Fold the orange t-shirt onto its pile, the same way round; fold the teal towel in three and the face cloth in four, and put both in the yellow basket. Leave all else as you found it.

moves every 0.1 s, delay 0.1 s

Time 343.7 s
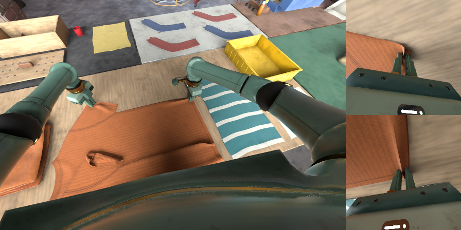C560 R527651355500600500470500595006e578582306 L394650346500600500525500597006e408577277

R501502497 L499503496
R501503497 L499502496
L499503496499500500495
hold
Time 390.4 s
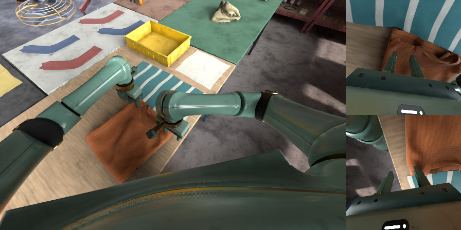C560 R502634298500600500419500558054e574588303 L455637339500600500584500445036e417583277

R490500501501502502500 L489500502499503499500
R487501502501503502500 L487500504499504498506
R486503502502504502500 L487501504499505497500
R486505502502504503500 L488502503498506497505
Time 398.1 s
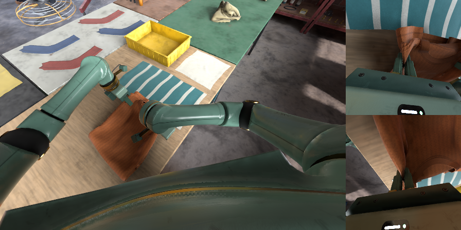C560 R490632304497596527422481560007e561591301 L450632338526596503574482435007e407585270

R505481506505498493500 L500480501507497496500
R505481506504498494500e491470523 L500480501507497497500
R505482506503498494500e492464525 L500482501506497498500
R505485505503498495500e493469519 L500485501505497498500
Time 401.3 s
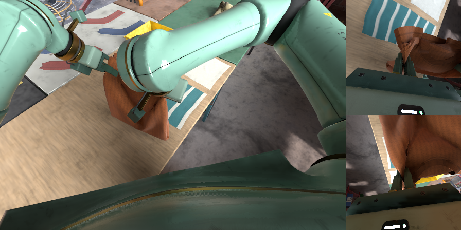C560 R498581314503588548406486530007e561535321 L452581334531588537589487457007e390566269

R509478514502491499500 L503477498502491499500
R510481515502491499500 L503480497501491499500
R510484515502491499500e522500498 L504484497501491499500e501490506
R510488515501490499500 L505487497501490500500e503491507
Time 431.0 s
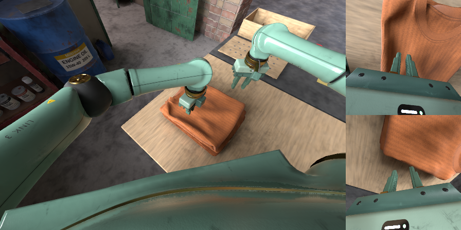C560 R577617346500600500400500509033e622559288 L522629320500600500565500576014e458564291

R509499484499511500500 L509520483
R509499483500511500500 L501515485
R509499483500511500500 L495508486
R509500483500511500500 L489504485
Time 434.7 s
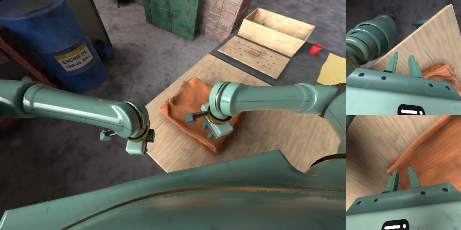C560 R533624293500600500465500594027e603575298 L474625281501600500500500600029e402555283

R471505472500509500500 L476503472499488501500
R475505475500508500500 L478502475499490501500
R482504481499506500500 L483502480500492500500
R487502486499505500500 L489501485500494500500
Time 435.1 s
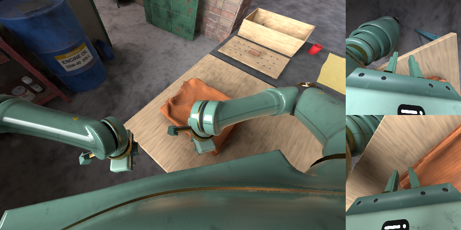C560 R522626282500600500477500597027e589580303 L464626270500600500484500599029e393555276

R494501492 L495501491
R498500497 L498500497
hold
hold
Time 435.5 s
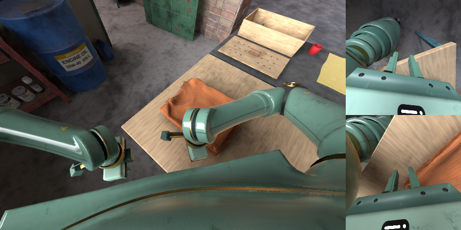C560 R519627280500600500480500598027e586581304 L462627267500600500480500598029e392556275

hold
hold
B499499498
B497497491
B493495480
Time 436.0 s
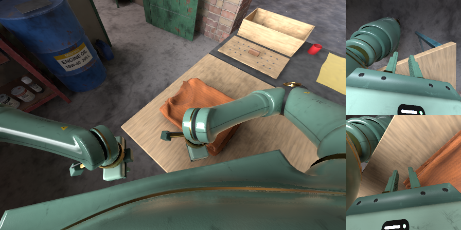C560 R519627280501600500480501598027e587581304 L462627267500600500480500598029e393556275

B489492469
B485489459
B481486450
B478485442
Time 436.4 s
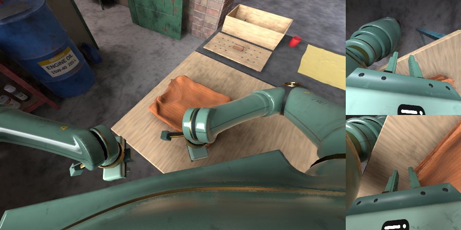C560 R519627280500600500480501598027e586581304 L462627267500600500480500598029e392556275

B475483435
B472481428
B470480423
B469479419
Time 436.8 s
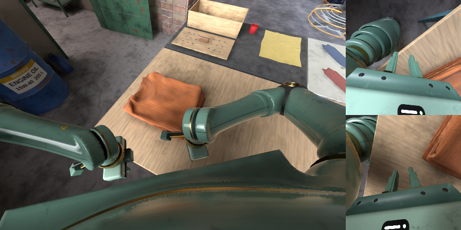C560 R519627280500600500480501598027e586581304 L462627267500600500480500598029e392556275

B468479416
B468478416
B468478417
B469479419
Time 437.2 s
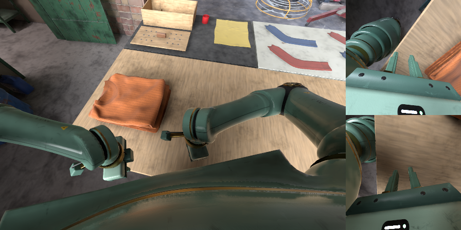C560 R519627280500600500480500598027e586581304 L462627267500600500480500598029e392556275

B470480422
B472481427
B475483433
B478485440
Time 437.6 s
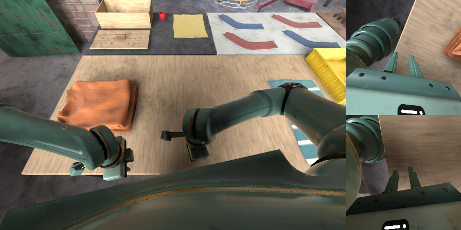C560 R519627280500600500480500598027e586581304 L462627267500600500480500598029e392556275

B481486449
B484489459
B488491469
B492494479
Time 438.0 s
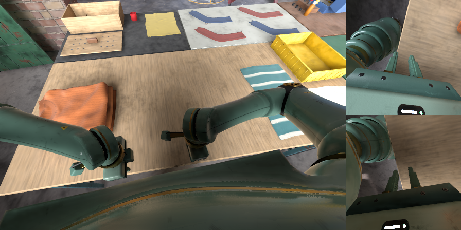C560 R519627280500600500480500598027e586581304 L462627267500600500480500598029e392556276

B497497490
B499498497
B500495500
B501489501
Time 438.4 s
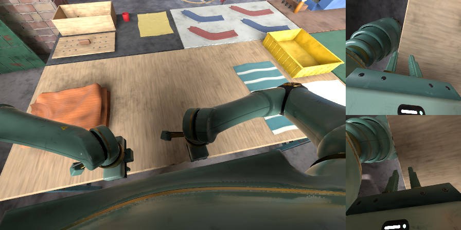C560 R519627280501600500480500598027e587581304 L462627267500600500480500598029e393556275

B501484501
B501479500
B501474500
B502469500
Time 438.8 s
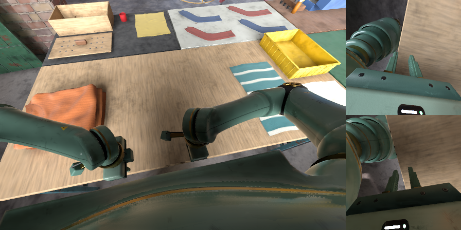C560 R519627280501600500480500598027e587581304 L462627267500600500480500598029e392556275

B502465500
B502461500
B502456500
B502453500
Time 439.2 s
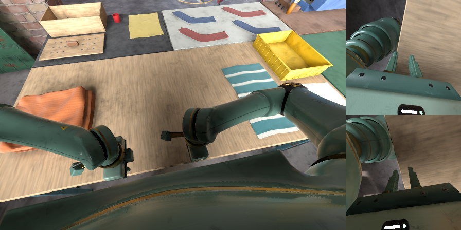C560 R519627280500600500480500598027e586581304 L462627267500600500480500598029e392556275

B502449500
B503446500
B503443500
B503441500
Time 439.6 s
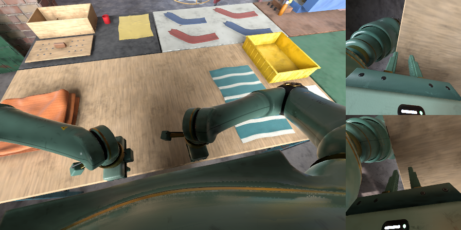C560 R519627280500600500480500598027e586581304 L462627267500600500480500598029e392556275

B503439500
B503437500
B503436500
B503435500
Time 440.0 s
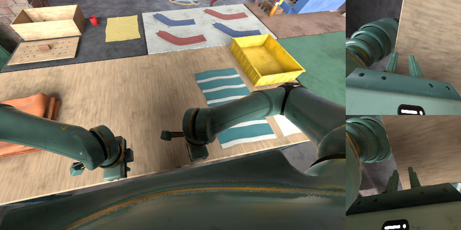C560 R519627280500600500480500598027e586581304 L462627267500600500480500598029e392556275

B503434500
B503434500
B503435500
B503436500
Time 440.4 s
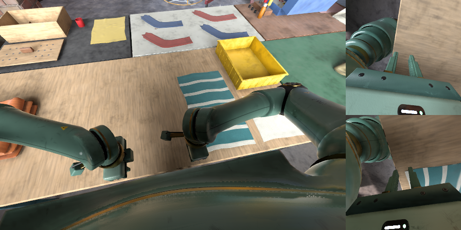C560 R519627280500600500480500598027e586581304 L462627267500600500480500598029e392556275

B502437500
B502439500
B503441500
B503443500
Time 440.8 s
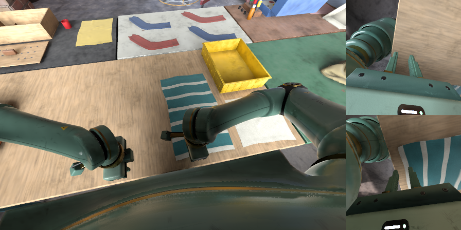C560 R519627280500600500480500598027e586581304 L462627267500600500480500598029e392556275

B503446500
B502449500
B502452500
B502456500
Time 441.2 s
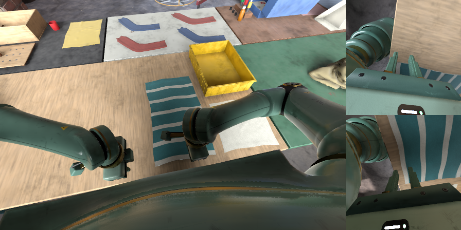C560 R519627280500600500480500598027e586581304 L462627267500600500480500598029e392556275

B502460500
L500500500 B501465500
B501469500
B501474500
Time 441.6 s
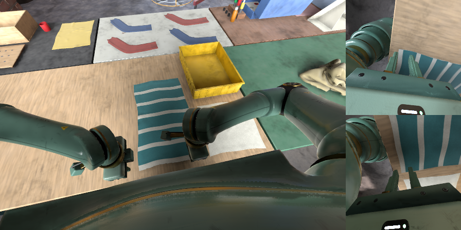C560 R519627280500600500480500598027e586581304 L462627267500600500480500598029e392556275

B501479500
B501483500
B501488500
B500494500
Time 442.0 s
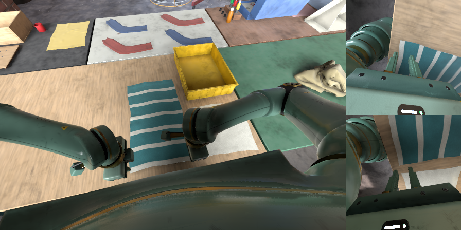C560 R519627280500600500480500598027e586581304 L462627267500600500480500598029e392556275

hold
hold
hold
hold
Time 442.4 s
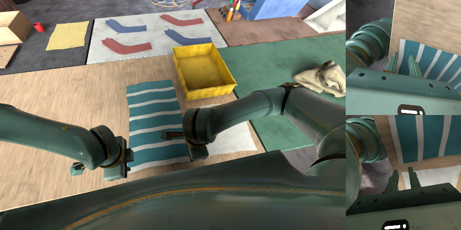C560 R519627280500600500480500598027e586581304 L462627267500600500480500598029e392556275

R500504500 L500504500
R499509499 L499509499
R499514498 L498514499
R499518498 L498517500
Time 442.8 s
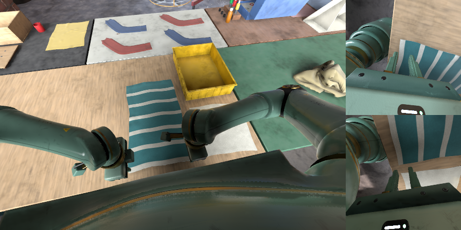C560 R519630279500600500480501598027e587583302 L462630267500600500480500598029e392558274

R499520499 L498519499
R499520499500501501500 L498520499
R499520499 L498520500
R499520499 L498520500
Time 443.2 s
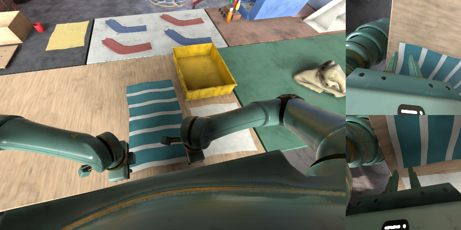C560 R518639279500600499481501598027e588588298 L461638267500600500480500598029e392564272

R499519499501500500500 L498519499500501500500
R499518498 L498519499
R499515499 L499515499
R500512499 L499511500
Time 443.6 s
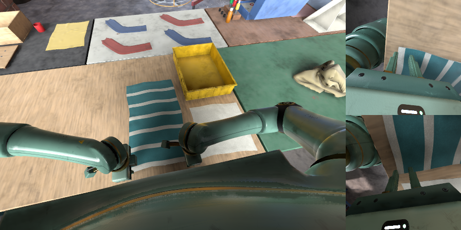C560 R518647279500600500481500598027e588592294 L460646267500600500481500598029e392568269

R500506499 L500506500
R500502499
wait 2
R500501500500501500500 L500501500
R500505500 L500504501
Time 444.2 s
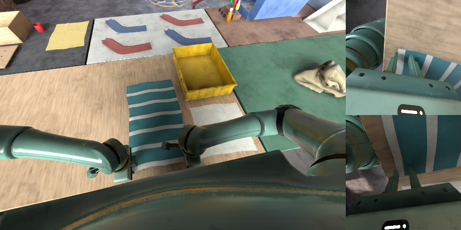C560 R518648279500600500481500598027e588592293 L460648267500600500481500598029e392569269

R500506500 L500506501
R500504500 L500505501
R500503500 L500503500
L500502500500500500497
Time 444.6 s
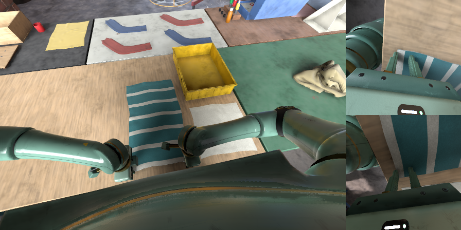C560 R518650279500600500481500598027e588593292 L460650267500600500481500598029e392570269

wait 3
L500502499
L499502500
R500502501 L499502501
R500502502500500500495 L499502502500500500497
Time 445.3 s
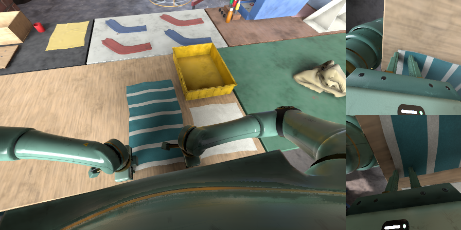C560 R518650279500600500481500598027e588593292 L460650268500600500481500598026e392571269

R499502503 L499501503
R499502503500500500496 L499502504500500500495
R500502503 L499502504
R500502503500500500495 L499502503500500500495
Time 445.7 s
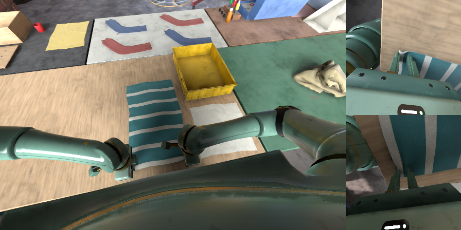C560 R518650280500600500481500598019e588593293 L460650269500600500481500598019e392570269

R500502504 L499502504
R500502504500500500495 L498502504500500500494
R500502504 L498502505
R500502504500500500494 L498502504500500500494
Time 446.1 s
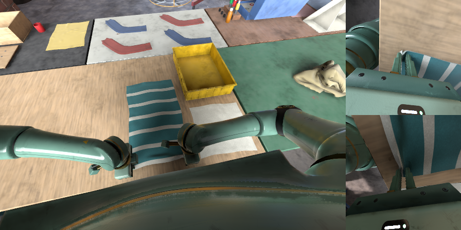C560 R517650281500600500481500598012e588592293 L459650270500600500482500598011e392570269

R500502503500500500494 L499502503500500500494
R500501502500500500495
R501502501500500500495
R501502501
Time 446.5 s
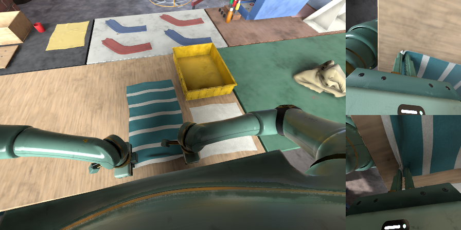C560 R517650281499600500481500598008e589592293 L459650270501600500482500598008e392570269

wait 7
R501500501 L499500501
R501498501 L499498501
R500494502 L499494501
R500490502 L499490502
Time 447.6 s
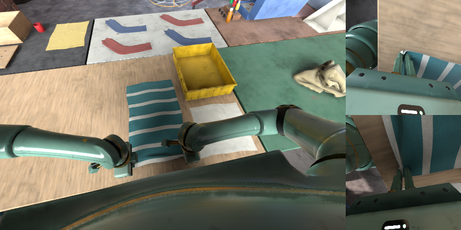C560 R517650281499600500481500598008e589592294 L459649270501600500482500598006e391569269

R499486503 L498487503
R500483505500500499500 L499484505
R499481507499500499500 L499481507499500501500
R498480509498500499500 L498480510498500500500
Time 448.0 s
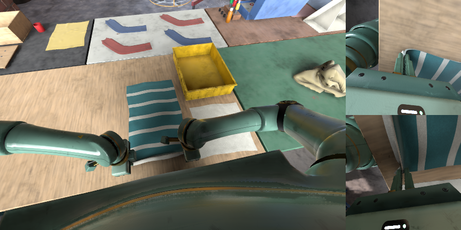C560 R517643283500600500481500598008e588588297 L459643272501600500482500598004e391564271

R498480512497500499500 L497479512497500500500
R497480515497500499500 L497480514497500500500
R497480517496500499500 L497481517496499500500
R497481518496500499500 L496482519496499500500
